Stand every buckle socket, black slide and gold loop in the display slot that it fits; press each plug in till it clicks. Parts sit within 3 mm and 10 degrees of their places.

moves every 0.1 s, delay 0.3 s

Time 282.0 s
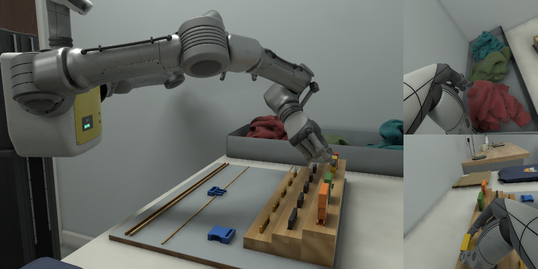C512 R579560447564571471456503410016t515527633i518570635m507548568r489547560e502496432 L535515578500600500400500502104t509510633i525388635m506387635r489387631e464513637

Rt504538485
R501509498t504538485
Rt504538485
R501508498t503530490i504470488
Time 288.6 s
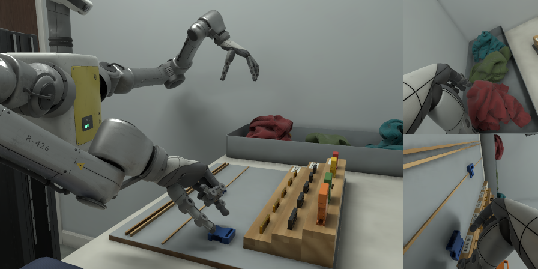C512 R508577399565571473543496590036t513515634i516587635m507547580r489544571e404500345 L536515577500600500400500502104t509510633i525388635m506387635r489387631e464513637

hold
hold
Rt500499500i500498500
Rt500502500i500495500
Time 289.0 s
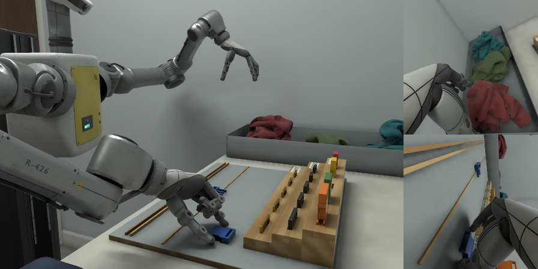C512 R508582399566570473543495590036t513515634i516587635m507547580r489544571e404507344 L536515577500600500400500502104t509510633i525388635m506387635r489387631e464513637

hold
Rt501503500i500495500
Ri500495500
Ri500495500
R499499500t501504500i500495500
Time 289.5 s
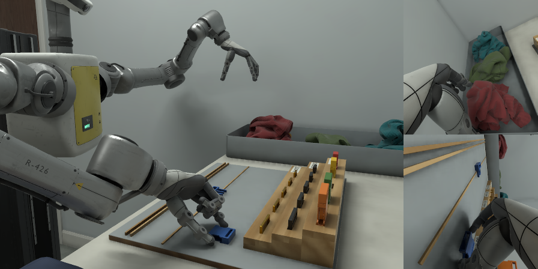C512 R508582399565570473543495590034t513515634i516583635m507547580r489544571e404507344 L536515577500600500400500502104t509510633i525388635m506387635r489387631e464513637

Rt501505500i500495500
Ri500495500
Rt501505500i500495500
Rt501506500i500495500
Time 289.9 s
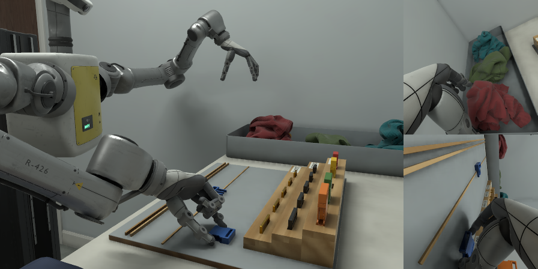C512 R508582399565570472543495590029t513517634i516577635m507547580r489544571e404507344 L536515577500600500400500502104t509510633i525388635m506387635r489387631e464513637

Rt500506499i500496499
Rt501514498i501489497m500500498r500500497
Rt502521495i503482494m500500496
R500497500t502522495i503482494r500500497
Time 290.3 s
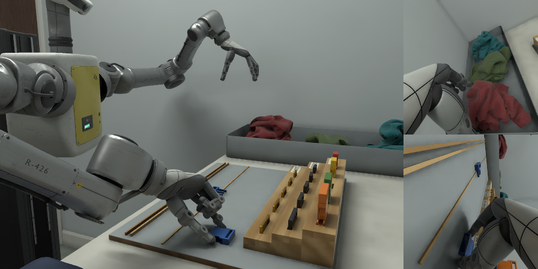C512 R508582399565570472543495590025t513519635i516573636m507547580r489544571e404506344 L535515577500600500400500502104t509510633i525388635m506387635r489387631e464513637

R503484502500499500500t502523495i503481494m500500497r500500497
R507471504500495500500t501518497i502484496m500500497r500500497
R511468505498480502500t500511498i500490497m500500497r500500497
R515471505495467504500t500509499i500491498m500500497r500501497
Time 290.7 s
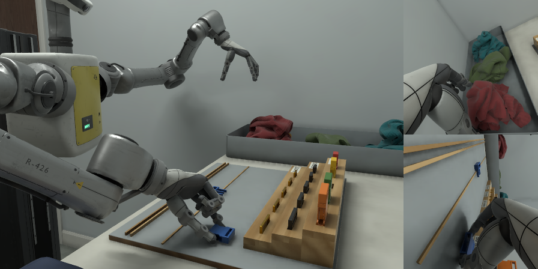C512 R508581399565571473543495590021t514522634i517571635m507547576r489544568e404506344 L536515577500600500400500502104t509510633i525388635m506387635r489387631e464513637

R515476503493467506500t501511498i501488497m500500497r500501497e518511498
R514482503492473506500t501513498i502486497m500500497r500501497e524524497
R513487503491478507500t501516497i502484496m500500497r500501497e529533497
R516487506490478507500t501519496i502482495m500501497e539531500
